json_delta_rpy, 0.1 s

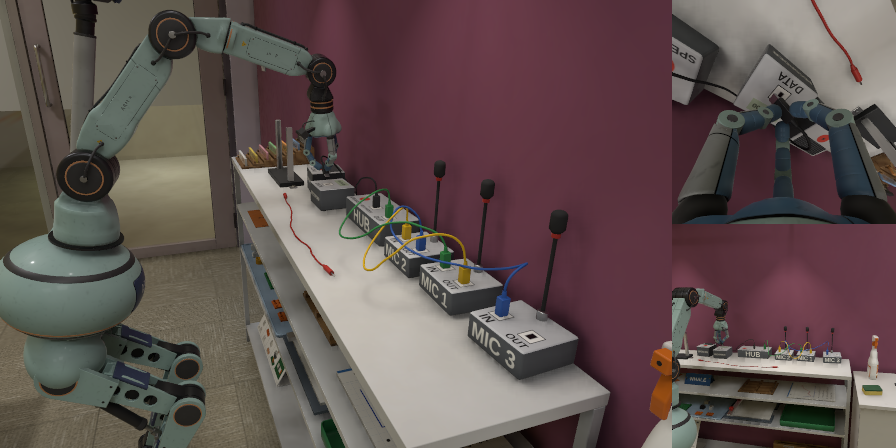R 545 0 117, 9 11 -99, -17 98 10, 14, tips 0 -12 145, 15 7 146, -15 6 145. Base. Camera 175 -1228 424, 29 89 -35, 95 -31 0

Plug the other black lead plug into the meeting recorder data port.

{"arm": {"position": {"x": 1.2, "y": -0.1, "z": -0.3}, "rotation": {"roll": 4.0, "pitch": -0.2, "yaw": -0.5}, "grip": 0.00, "thumb": {"thumb_x": 0.0, "thumb_y": 1.1, "thumb_z": -0.1}, "index": {"index_x": -1.0, "index_y": -1.0, "index_z": -0.5}, "middle": {"middle_x": 1.0, "middle_y": -0.5, "middle_z": -0.5}}}
